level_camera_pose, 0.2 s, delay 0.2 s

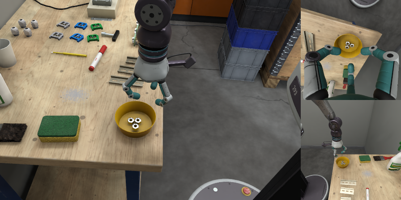R 18 428 412, 0 100 0, -31 0 -95, 46, tips 0 -30 111, 26 15 112, -26 15 111. Camera 544, 3 73 68, 100 -5 0
R505607353500600500469500405046t500500500i500500500m500500500

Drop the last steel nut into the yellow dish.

R512599351500600500469500405046
